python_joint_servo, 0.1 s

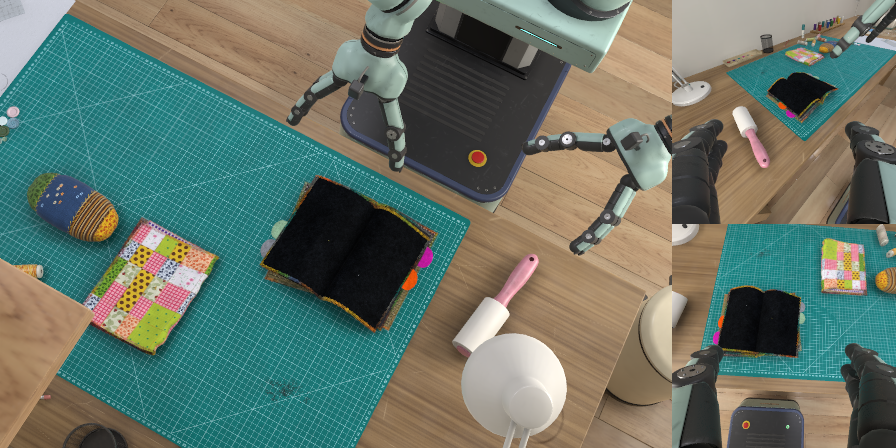R joints -61 34 -44 119 -23 21 122, 586 -66 206, 45 0 -89, 0 -100 0, 152, tips 0 -92 177, 15 90 178, -15 90 178. L joints 22 11 -13 139 74 47 -80, 506 280 195, 63 -53 -56, -65 -76 0, 152, tips 0 92 176, 15 -90 178, -15 -90 178. Torso joints 462. Camera 1104 143 1377, -30 -12 -95, -48 88 4
right.servo_j([-1.069, 0.591, -0.773, 2.083, -0.401, 0.362, 2.125])
right.gripper.move(0.152)
right.move_thumb(0.000, -0.092, 0.177)
right.move_index(0.015, 0.090, 0.178)
right.move_middle(-0.015, 0.090, 0.178)
left.servo_j([0.388, 0.197, -0.221, 2.429, 1.297, 0.819, -1.395])
left.gripper.move(0.152)
left.move_thumb(0.000, 0.092, 0.176)
left.move_index(0.015, -0.090, 0.178)
left.move_middle(-0.015, -0.090, 0.178)
torso.move(0.462)

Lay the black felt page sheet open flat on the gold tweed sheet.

finish()
